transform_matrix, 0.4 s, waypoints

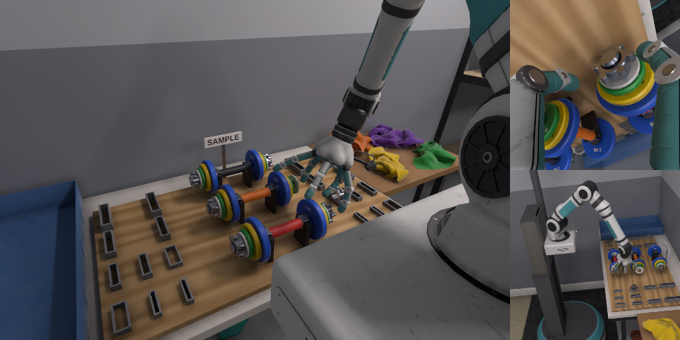R 485 -119 128, 0 43 -90, 0 90 43, 158, tips 0 -42 145, 77 -25 147, 69 95 129, -69 94 129, -78 -25 147. Base. Camera -9 324 561, 76 -41 -50, -46 -89 1
matrix: -1.000 -0.005 -0.005 0.485 -0.006 0.904 0.428 -0.119 0.002 0.428 -0.904 0.128; gripper: 0.158; thumb: 0.000 -0.042 0.145; index: 0.077 -0.025 0.147; middle: 0.069 0.095 0.129; ring: -0.069 0.094 0.129; little: -0.078 -0.025 0.147
base: 0.000 0.000 0.000

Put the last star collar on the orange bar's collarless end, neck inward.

matrix: -1.000 -0.003 -0.005 0.526 -0.005 0.904 0.428 -0.231 0.003 0.428 -0.904 0.121; ring: -0.069 0.095 0.129
